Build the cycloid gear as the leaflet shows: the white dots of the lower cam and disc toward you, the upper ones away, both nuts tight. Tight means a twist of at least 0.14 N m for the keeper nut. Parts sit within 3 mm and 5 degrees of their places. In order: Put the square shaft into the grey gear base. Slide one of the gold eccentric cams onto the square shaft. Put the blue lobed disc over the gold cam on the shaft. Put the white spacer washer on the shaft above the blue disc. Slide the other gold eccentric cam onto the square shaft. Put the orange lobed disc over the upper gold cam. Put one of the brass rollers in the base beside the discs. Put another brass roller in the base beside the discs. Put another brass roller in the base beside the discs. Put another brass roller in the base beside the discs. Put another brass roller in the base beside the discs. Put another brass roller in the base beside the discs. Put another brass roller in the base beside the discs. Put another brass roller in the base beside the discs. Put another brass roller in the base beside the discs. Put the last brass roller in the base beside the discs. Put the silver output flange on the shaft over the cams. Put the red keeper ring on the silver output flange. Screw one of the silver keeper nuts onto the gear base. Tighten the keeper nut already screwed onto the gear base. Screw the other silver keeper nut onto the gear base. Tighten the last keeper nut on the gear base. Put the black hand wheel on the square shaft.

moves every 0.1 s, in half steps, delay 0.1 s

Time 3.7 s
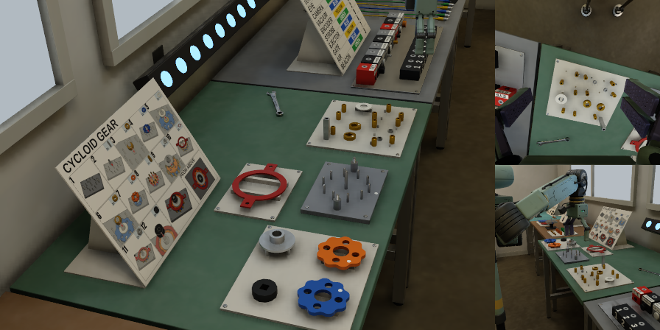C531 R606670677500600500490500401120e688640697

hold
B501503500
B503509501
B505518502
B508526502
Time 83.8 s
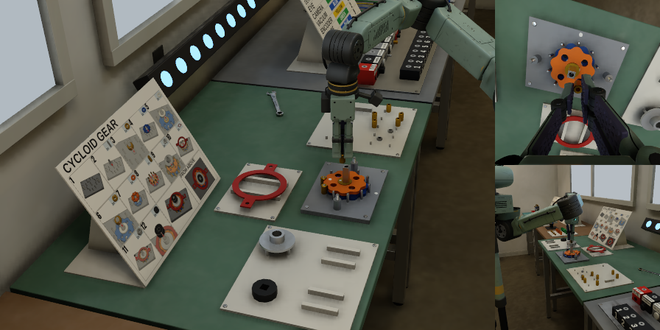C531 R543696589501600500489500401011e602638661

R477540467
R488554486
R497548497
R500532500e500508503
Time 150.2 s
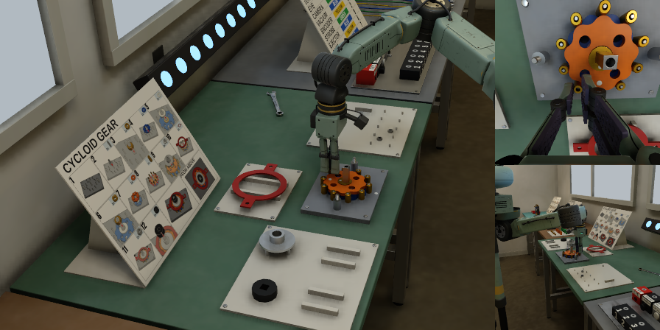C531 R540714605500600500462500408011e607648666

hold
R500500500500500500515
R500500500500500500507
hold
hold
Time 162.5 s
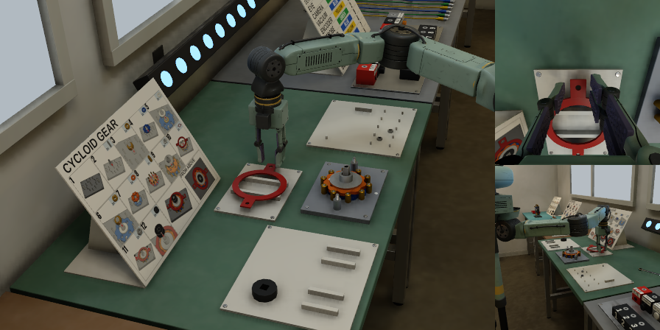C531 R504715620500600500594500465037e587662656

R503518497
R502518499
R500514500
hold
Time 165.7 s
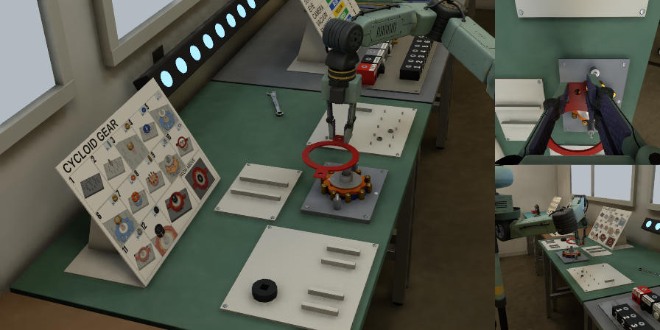C531 R549699615499600501593501465025e616651671

R531550497e522522510
R513550500e507524505
R504534499
R502516499
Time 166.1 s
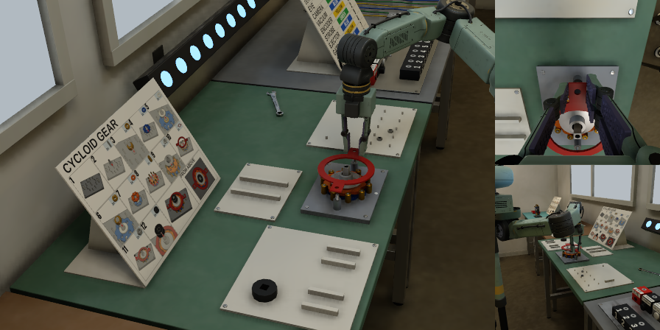C531 R555708614500600500593500465025e623653673

R500504500500498500500
R500500500
hold
hold
hold
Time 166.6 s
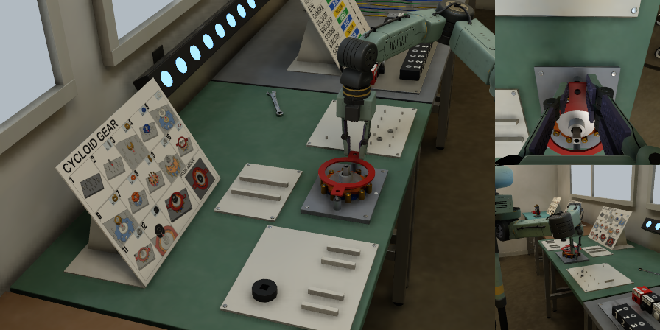C531 R555709614500600500594500465026e623654674

R500506500
R499512498
R499514498
R502516499
R502516499
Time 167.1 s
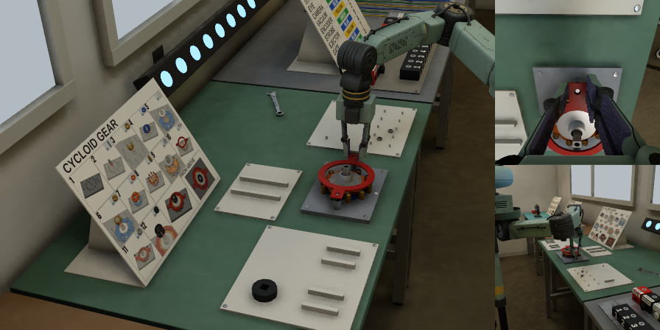C531 R555712614500600501594500465025e623656674

R500516500
hold
R500502500
hold
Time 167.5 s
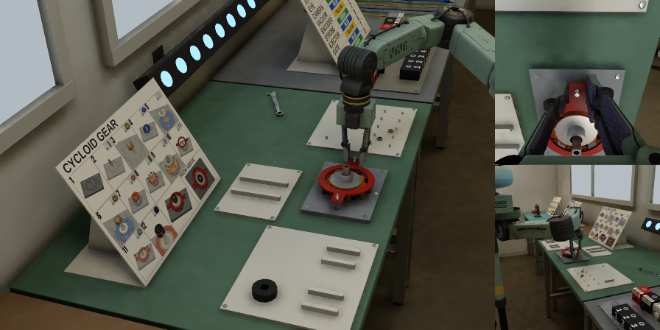C531 R555714614500600500594500465026e623657674

hold
R500504500500500500514
R500504500500500500506
R500502500
hold
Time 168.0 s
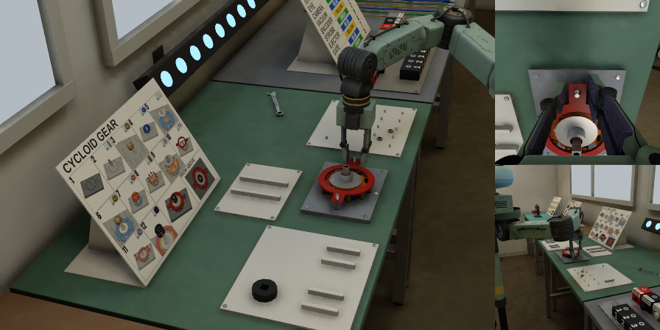C531 R555715614500600500594500465032e623658674

R500492500
R500480500
R500464503
R501448504500498500500e505470496
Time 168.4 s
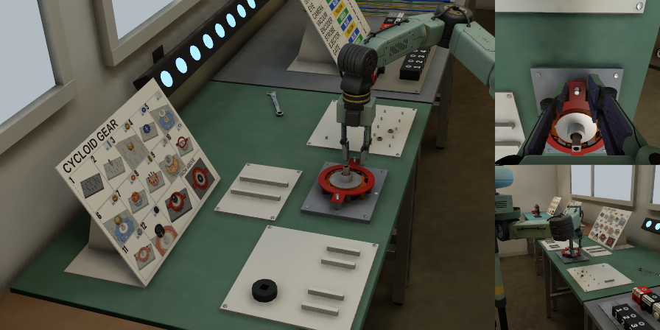C531 R555712614500600500594500465032e623657674

R510454518500490500493
R521476537500478500500
R535494562499464498500
R546500584499452498500e591532517
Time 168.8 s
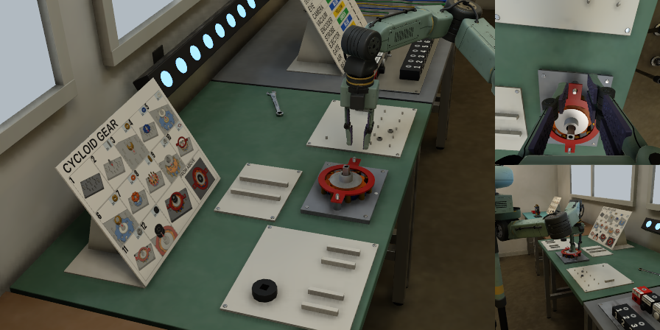C531 R559704620500600500597500477025e628654674

R552502598500446500500e607508508
R556504602500442500500e609494499
R555506598502444499500e600512496
R546510584502450499500e580522495
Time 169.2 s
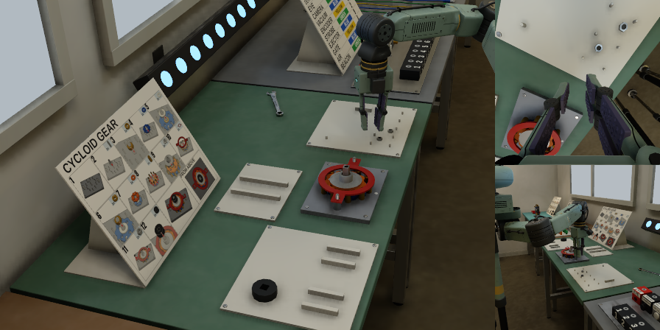C531 R571705641500600499598500518025e650657676

R532524562502464499500e557496490
R520544536502480499500e539496493
R507550515503490500500e517512498
R501542504e506516500
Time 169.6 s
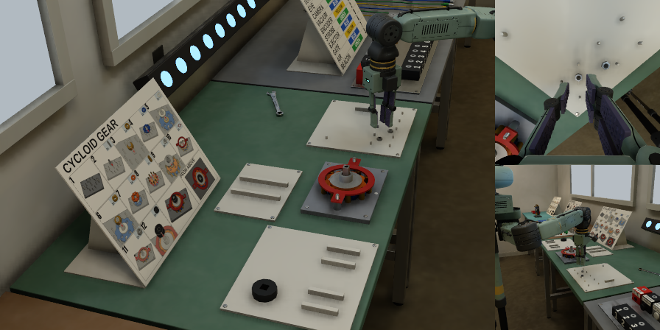C531 R577712653500600500592500540025e664659674

R501526502500500500500e503512500
R500510500e500506500
hold
hold
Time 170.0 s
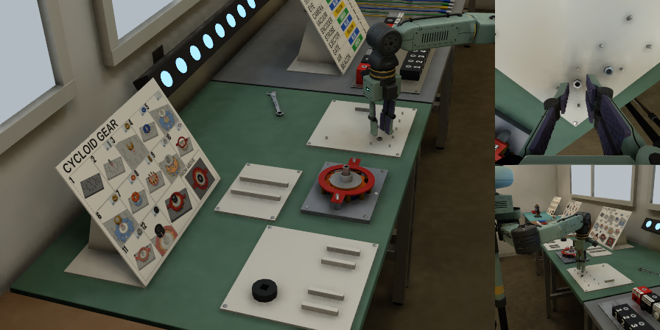C531 R577716653500600500591500541025e665662674

hold
R500506497500496500500
R500514497500494500500
R499520498500496500500
R500520500500498500500
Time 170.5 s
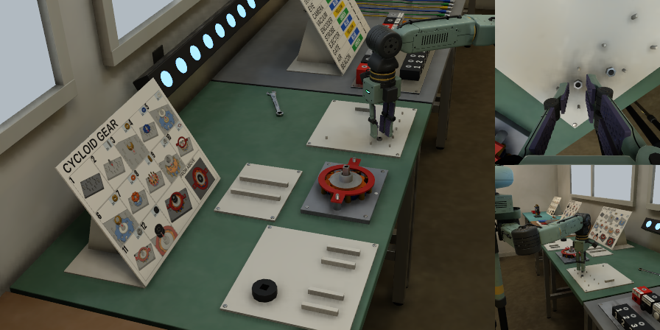C531 R577718653500600500590500543025e664663675

R500514500
R500510500
R500506500
hold
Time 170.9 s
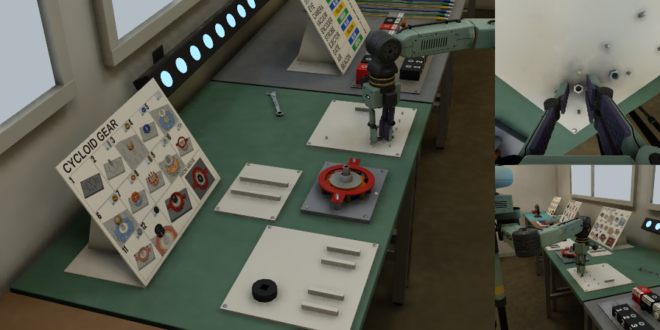C531 R577721653500600500590500544025e664665675

R500500500500500500490
R500500500500500500483
hold
hold
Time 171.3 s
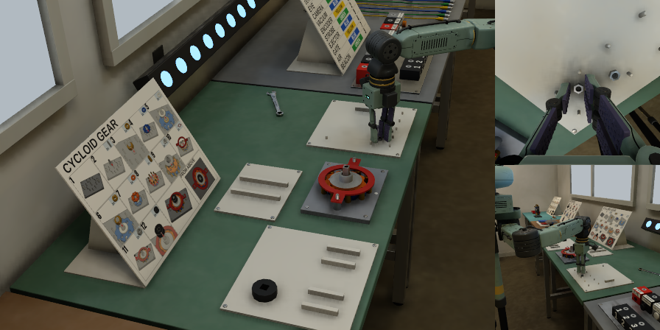C531 R577721653500600500590500544017e664665675

hold
hold
R500500500500500500495
hold
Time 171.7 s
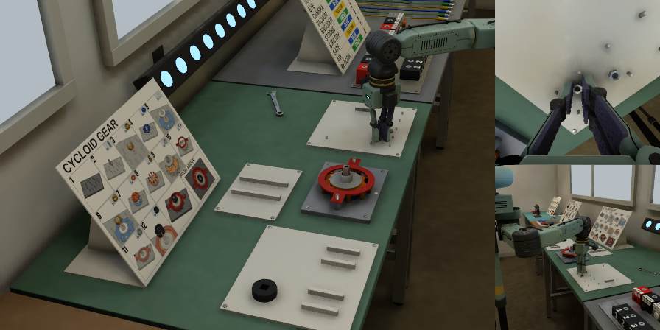C531 R577721653500600500590500544012e664665675

hold
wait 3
R500488500
R500470500
R500446500500498500500e499470498
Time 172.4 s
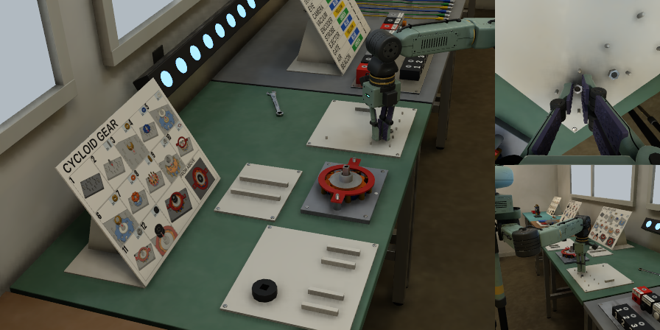C531 R577720653500600500590500544012e664664675

R498430494500494500500e493460498
R489438478500476500500e477470501
R479456460500452500500e459480504
R466474442499430498500e443494510
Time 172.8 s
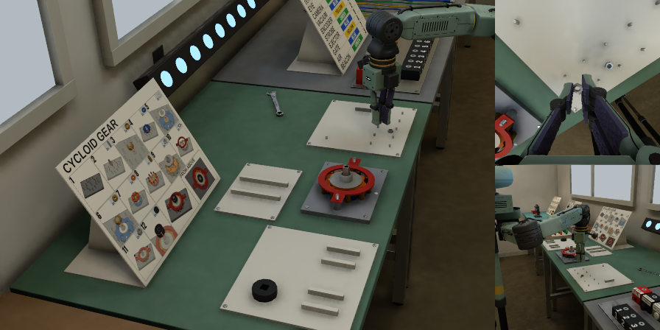C531 R575706649500600500583500556012e662658675

R463486432499418498500e428500509
R460492426500414500500e424504507
R459492424500410500500e415504502
R459492424500410500500e412510499
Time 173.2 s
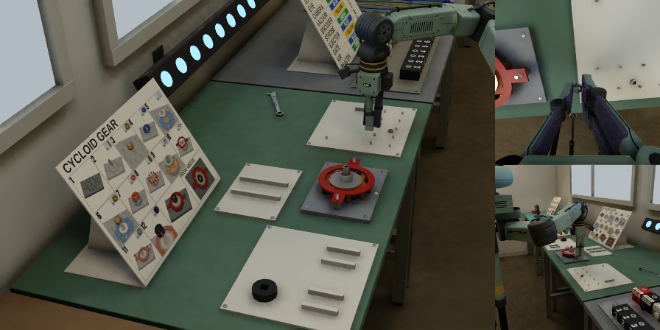C531 R567703634500600501536499593012e648657676

R459492424498412501500e413510493
R462492428498416501500e416506488
R465494435500422500500e422504485
R477514454500444500500e446514489
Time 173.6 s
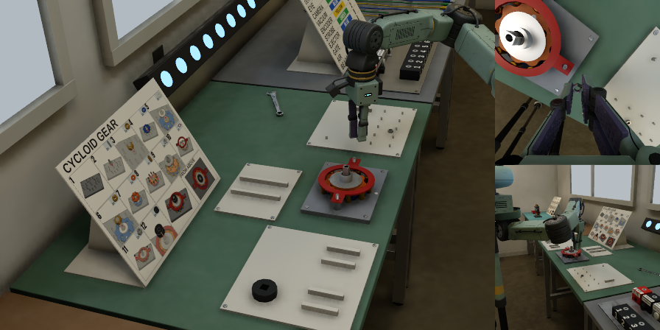C531 R558701618500600501471499596012e628658675

R487532472497466500500e472524495
R494536490498486501500
R497530497
R500516500500500500500
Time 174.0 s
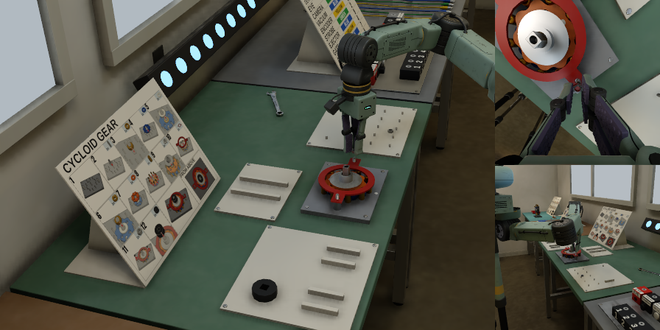C531 R555707613500600500450500587012e620662674

hold
hold
R500504500
R501510502
R501512502
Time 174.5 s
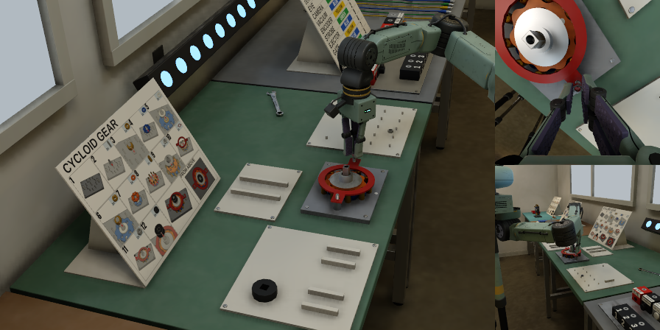C531 R555709613500600500450500587012e620663674

R500512500
R500510500
R500510500500504500500
R500506500499522498500
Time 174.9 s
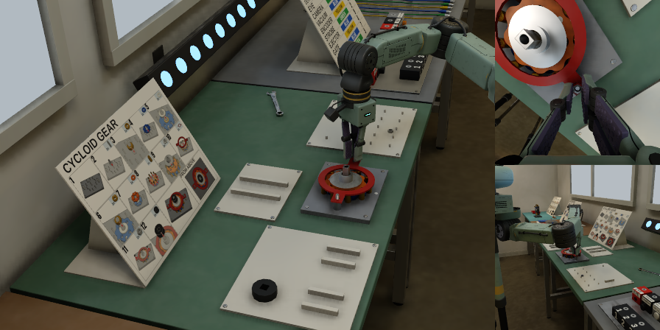C531 R555712613500600501450499587012e621665674

R500506500500546500500e503490500
R500506500500576500500
R500504500500598500500e502484499
R500504500500606500500
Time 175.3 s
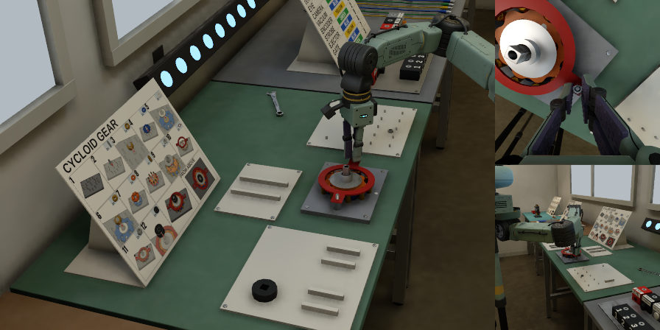C531 R555712613500600500482500598012e621663674

R500504500500608500500e504478499
R498504501500608500500
R498504501500608500500e504476499
R498504501500610500500
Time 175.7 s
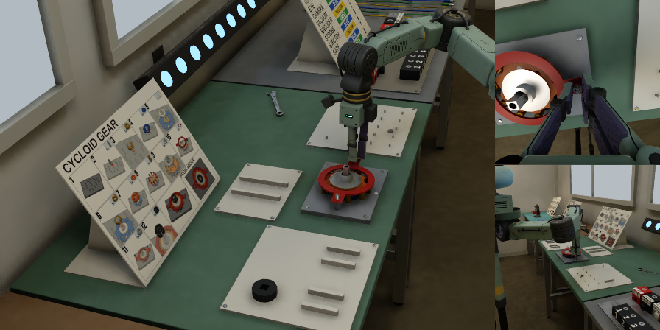C531 R555712613500600500558500581012e622659674

R500504503500610500500e506476498
R500504503500610500500
R500504503500610500500e505474496
R501504502500610500500
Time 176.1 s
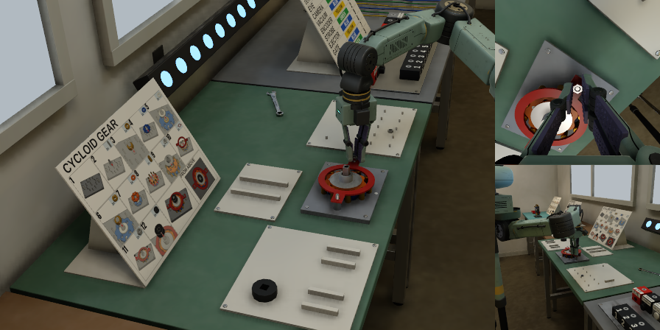C531 R555712613500600500599500513012e623654673

R501504502500612500500e502472493
R501504502502610499500
R501504502500608500500e505468493
R503504503500608500500
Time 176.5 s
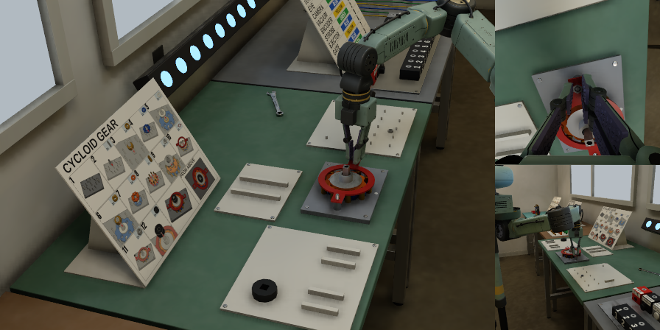C531 R555712613500600500577501436012e623648672

R503504503499610498500e505466490
R503504500499608498500
R503504500502608499500e500488497
R503504500502610499500e498502501
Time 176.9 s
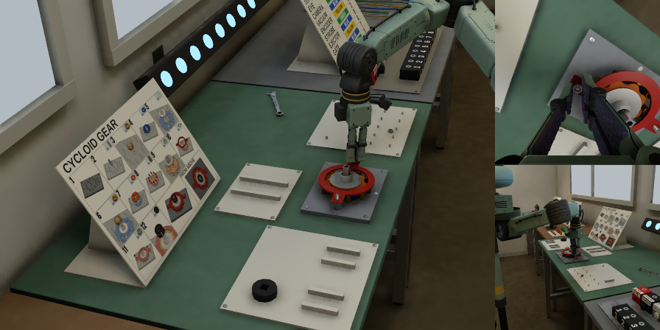C531 R555712613499600500507500400012e624641671

R503504500499610498500
R503504500500608500500e503496500
R503504500500610500500e497506500
R502504499500610500500
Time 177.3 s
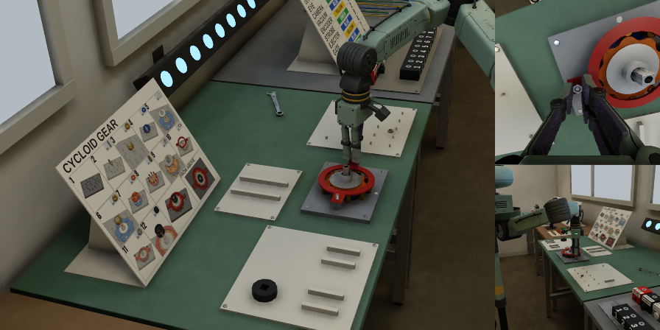C531 R555712614500600501432500427012e624640670

R502504499499610498500e498506501
R502502499500610500500
R502502499500606500500
R502502499500584500500
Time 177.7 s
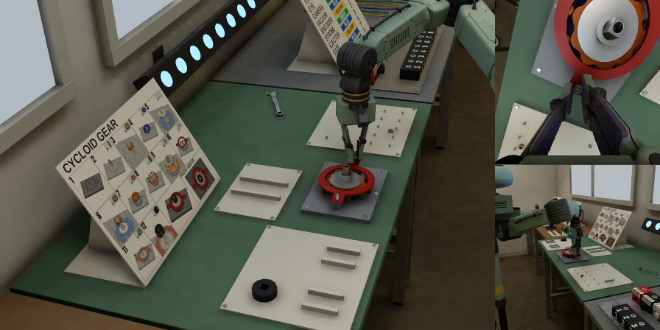C531 R555712614500600501400500501012e624640670

R502502499500560500500
R500502500500534500500
hold
hold
